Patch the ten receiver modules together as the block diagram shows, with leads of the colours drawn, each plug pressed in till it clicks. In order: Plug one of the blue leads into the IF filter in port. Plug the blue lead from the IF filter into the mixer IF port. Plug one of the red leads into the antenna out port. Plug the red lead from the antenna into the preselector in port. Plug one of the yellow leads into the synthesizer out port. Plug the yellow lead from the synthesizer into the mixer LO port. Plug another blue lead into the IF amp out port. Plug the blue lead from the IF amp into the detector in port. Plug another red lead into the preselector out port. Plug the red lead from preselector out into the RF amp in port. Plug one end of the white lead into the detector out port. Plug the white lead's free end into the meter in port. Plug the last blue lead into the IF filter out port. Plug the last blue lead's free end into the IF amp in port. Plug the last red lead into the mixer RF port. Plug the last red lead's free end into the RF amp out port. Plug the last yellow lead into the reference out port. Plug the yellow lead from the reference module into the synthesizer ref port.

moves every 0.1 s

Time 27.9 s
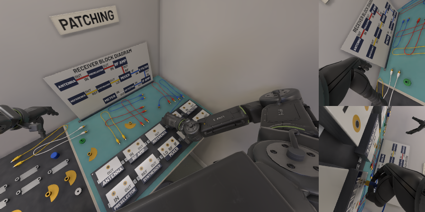C552 R513641340503557582400497506000t514530590i515549591m506538553r492536548l482535543e598574306 L391603306483599498512500401081t513510603i518411604m503410605r489410602l476412586e373544215 E478551

R505508499500500505500t507529478i508473471
R504509499t506528476i508471473m500500499r500500499
R504509499
R503509499
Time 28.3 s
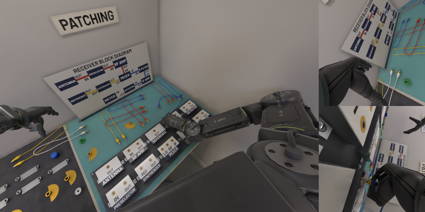C551 R514642340501557582400493506000t511534588i515552591m506538553r492536547l482535543e599575306 L391603306483599498512500401081t513510603i518411604m503410605r489410602l476412586e373544216 E478551

R503509500t508524478
R503509500
hold
hold
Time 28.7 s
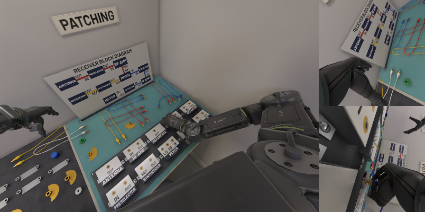C551 R514643340501557582400493506000t510535588i515553592m506538552r492536547l482535543e599576306 L391603307483599498512500401081t513510603i518411604m503410605r489410602l476412586e373544216 E478551

R503507500
R503505499500500500500
R503504499
hold
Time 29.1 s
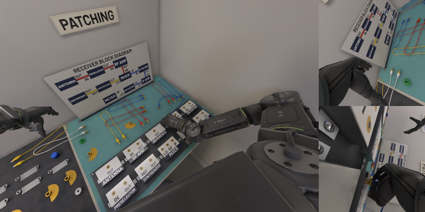C552 R514643340501557582400493506000t510535588i515553591m506538552r492536547l482535543e599576305 L391603306483599498512500401081t513510603i518411604m503410605r489410602l476412586e373544215 E478551

hold
R501500500
R499497500t509523481i508469474
Rt508517489i506474482m500500502r500500501l500500501
R499497500501500500500t505502498i502489494m500500505r500499503l500499503
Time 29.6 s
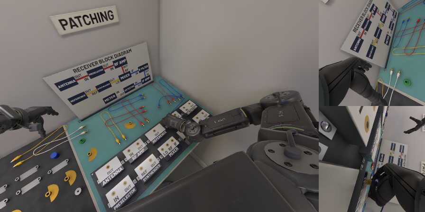C552 R514643340501557582400493506000t511535588i515552591m506538553r492536547l482535543e599576305 L391603306483599498512500401081t513510603i518411604m503410605r489410602l476412586e373544215 E478551

Rt503489502i499503500m500499508r500497506l501498506
Rt502489502i499507500r500498506l500499504
Rt502489502i499508501m500500505l500500502
Rt501495500i500504500r500501503l500500501
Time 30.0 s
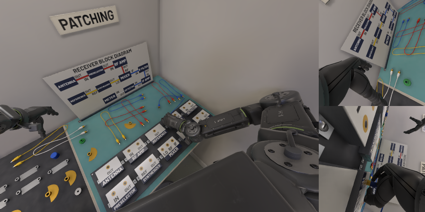C552 R514643340501557582400493506010t514524591i514556591m506537560r492533553l482533548e599576305 L391603306483599498512500401081t513510603i518411604m503410605r489410602l476412586e373544215 E478551

Rt500499500i500501500m499500503r500500502l500500501
Ri500499500l500500501
Rl500500501
R500499499t500501500
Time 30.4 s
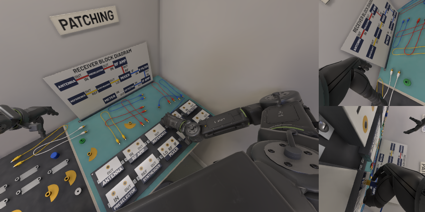C552 R514642340501557582400493506013t514521591i514557592m505536562r492534556l482533549e599576305 L391603306483599498512500401081t513510603i518411604m503410605r489410602l476412586e373544215 E478551

R500496496l501500501
R500492493
R500484490498500500500
R499475489495500500500m501500500e508484499
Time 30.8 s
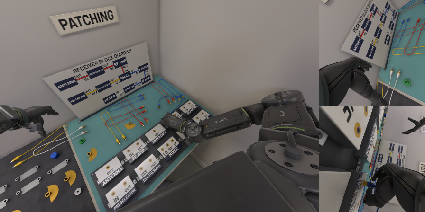C552 R514639337501557582400493506012t514522591i514557592m505536563r492533556l482533550e600575304 L391603306483599498512500401081t513510603i518411604m503410605r489410602l476412586e373544215 E478551

R496463495490499500500m500500499e510475499
R493454504483498499500m500500499e509466501
R489453520476497499500e504460506
R484457534470496499500e493454516
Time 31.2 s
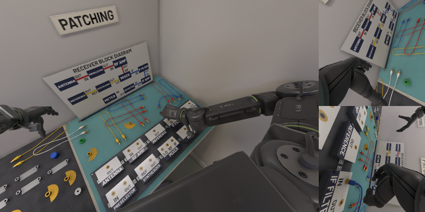C552 R512628339501569572400496505012t515522591i514557592m505536562r492533556l482533550e602565305 L391602306483599498512500401081t513510603i518411604m503410605r489410602l476412586e373544215 E478551

R481470544468496500500
R479484549468496501500
R480498549471498501500
R482510547474499501500e452474533
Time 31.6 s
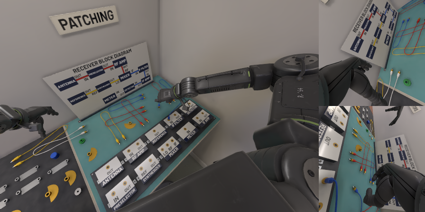C552 R505623354498592539400498501012t514522591i514557592m505536562r492533556l482533550e593551314 L391603306483598498512500401081t513510603i518411604m503410605r489410602l476412586e373544215 E478551

R485519543477500500500e455500528
R487530538477499500500
R488541531474499499500
R490546522476498499500
